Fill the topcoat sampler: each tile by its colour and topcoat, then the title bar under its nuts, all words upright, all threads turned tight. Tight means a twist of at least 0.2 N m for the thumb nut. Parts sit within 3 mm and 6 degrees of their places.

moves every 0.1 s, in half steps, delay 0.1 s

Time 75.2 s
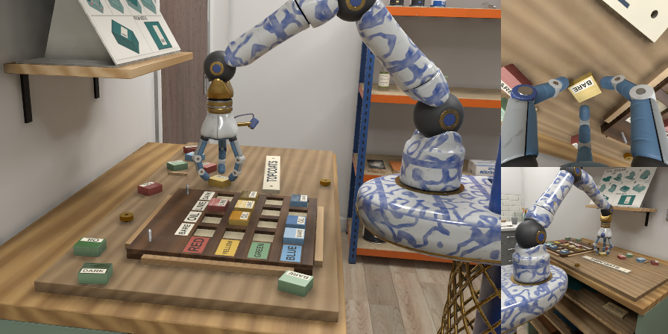C517 R480593547500600500496500400054t500465646i530517646m470518647e551491542

R500504500
hold
Rt500502500i498499500m502498500
Rt500504500i496498500m504497500
hold
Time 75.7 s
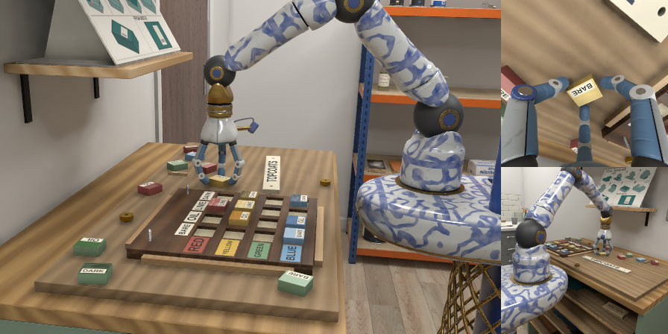C517 R480594547500600500496500400053t500466646i530517646m470517647e551491542

Rt500504500i496498500m504498500
Rt500504500i496498500m504498500
Rt500504500i496498500m504498500
Rt500504500i496498500m504498500
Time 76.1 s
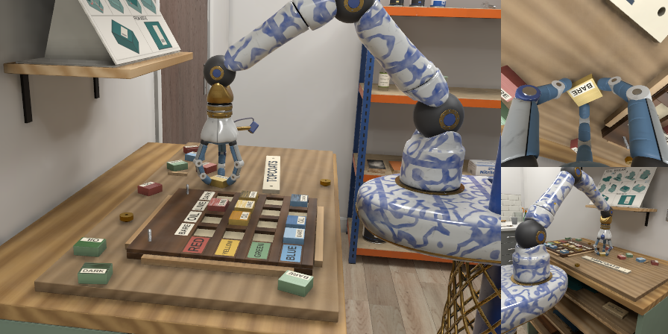C517 R480594547500600500496500400043t500471646i526515646m475515647e551491542

Rt500501500i498499499m503498499
Rt500502499i497498498m504497498
Ri497498499
Rm503498499
Ri498499500m502498499
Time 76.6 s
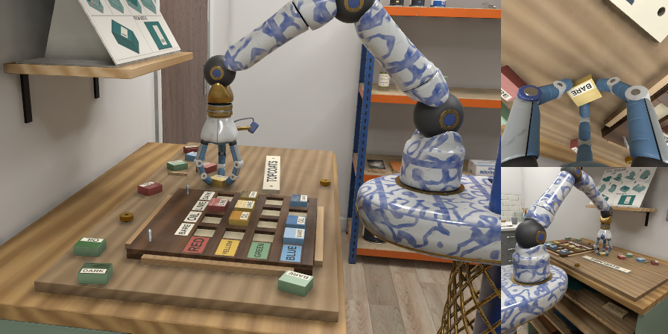C517 R480594547500600500496500400040t500471646i524514646m476514646e551491542

hold
R500498500
R500490500
R500480500
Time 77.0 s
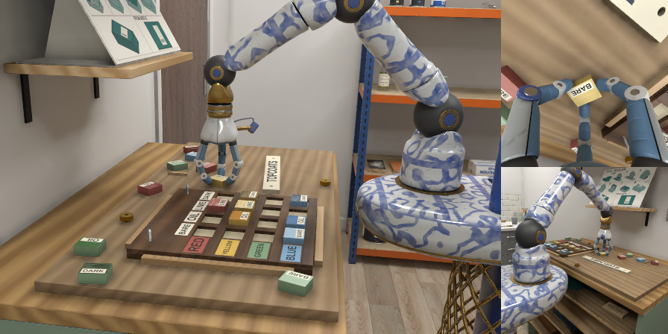C517 R480594547500600500496500400041t500471646i524514646m476514646e551491542

R501462494500502500500
R502448484502506499500
R507458460503516501500
R511476433502528503500
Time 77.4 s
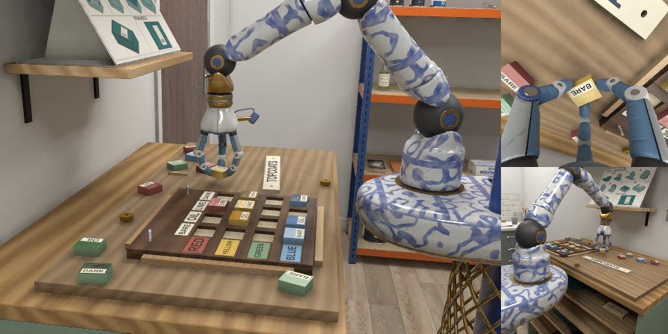C517 R481587546500600500494500400041t500471646i524514646m476514646e554489541

R515490404502538503500
R518496385504544502500e520500436
R518500378504548502500e521504431
R518500375503548505500e519508435
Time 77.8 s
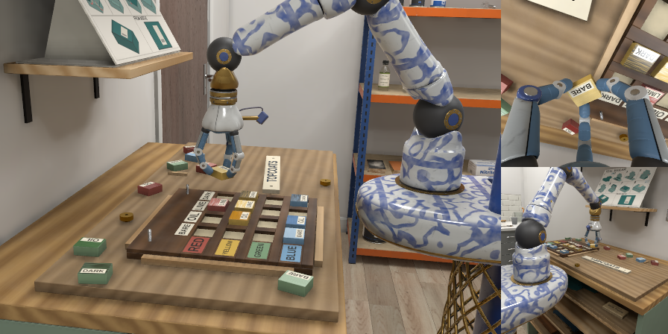C517 R484583526498600503468502405041t500471646i524514646m476514646e558487531

R519500377502550506500e519510437
R519500377502550506500m502497499e517516436
R519500377501548504500e516522434
R519502377500548507500e515528435
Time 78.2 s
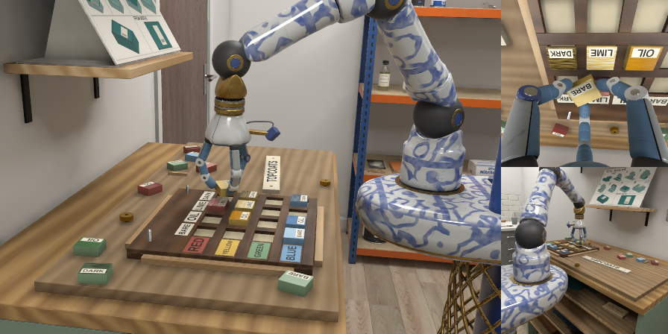C517 R488583499495600506436501424041t500471646i524514646m476514646e562489517

R519502380500548507500
R517500388500544507500
R514500412499536506500
R510500438499526503500
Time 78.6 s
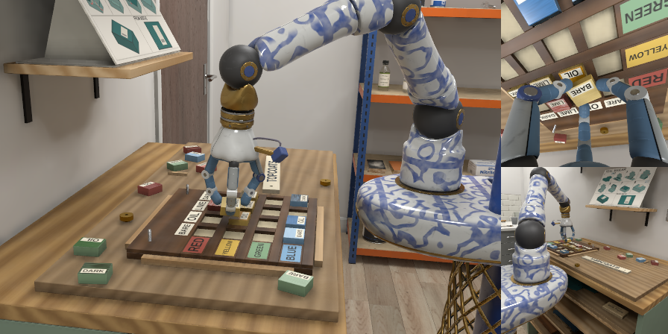C517 R492584473493599508413498450041t500471646i524514646m476514646e565496503

R505506468498514501500
R501512487
R499516498
R498516501
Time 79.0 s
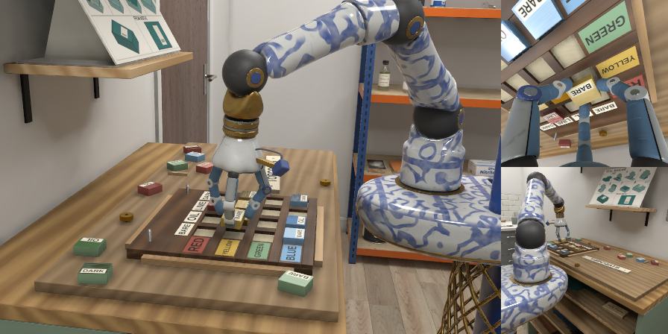C517 R493585465493599508408497461041t500471646i524514646m476514646e565500498

R499510503
R501502502
hold
hold
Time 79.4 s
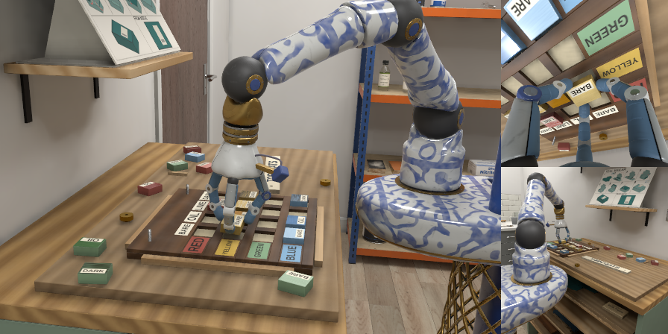C517 R493587465493599508408496461041t500471646i524514646m476514646e565501498

R502500499498498501500
R503502498496494501500i499498499
R502504499
R500506500498498501500
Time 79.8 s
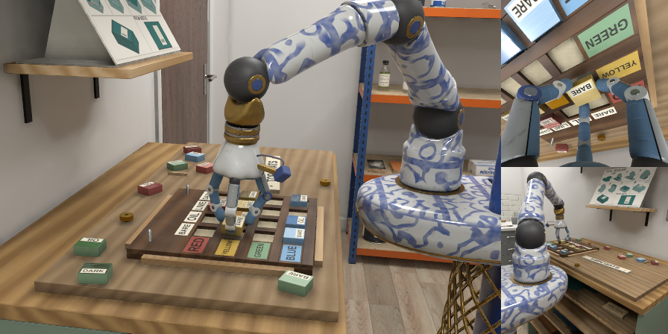C517 R494588464492600506409495459040t500471646i524514646m476514646e565500499

R500506500
R502504499
R503504498
R504502495499500498500
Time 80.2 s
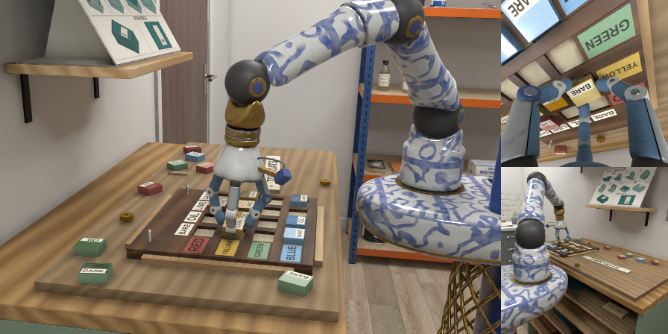C517 R494589464492599506409495459040t500471646i524513646m476514646e566500499

R502502499495500496500
R498504501492500491500
R498506504491500489500
R496506505489500491500
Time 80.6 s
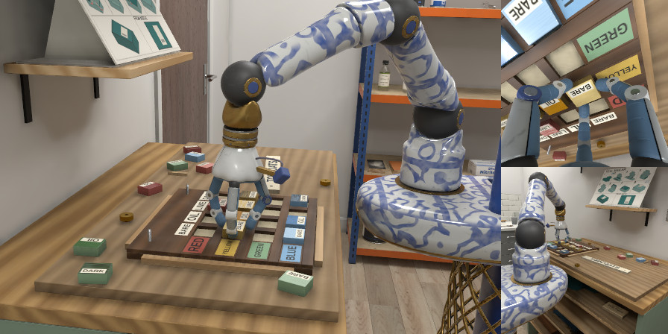C517 R494590464496600502409497459040t500471646i524513646m475514646e564500500

hold
R497502502
R500502500499500498500
hold
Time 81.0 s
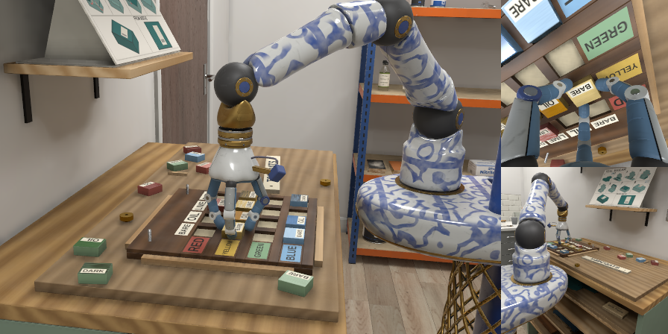C517 R493591464499600498409498459040t500471646i524513646m475514646e561501502

Ri499500500
hold
Rm502498499
R499500503500502500500t500501500i499500500m501499500
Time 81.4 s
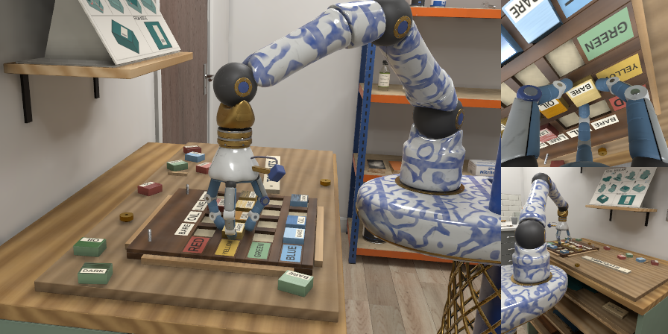C517 R493591464500600497409499459040t500471646i524513646m475514646e561501502

R501498504500504500500t500499500i501500500m499500500
R501498502500504500500t500498500m498501500
R501496502
R501492502i501500500
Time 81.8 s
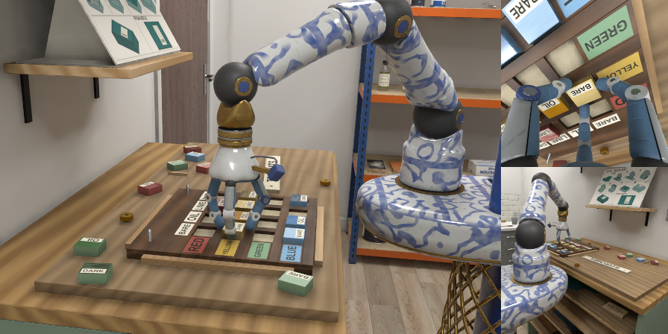C517 R493591465500600497408499461043t500470646i525513646m474515646e561501502

R500488500
R500482500
R502478499500496500500i500501500
R508480490501482502500i501502500
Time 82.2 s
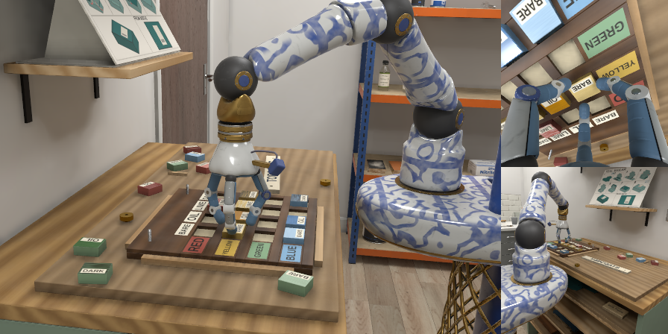C517 R494588465500600497408499461044t500469646i526513646m474515646e562500502

R514484478501462502500t500497500i503503500m497502500
R525492462500438500500t500496500i504503500m496503500
R533498452500420500500e508504487
R537500447501408502500
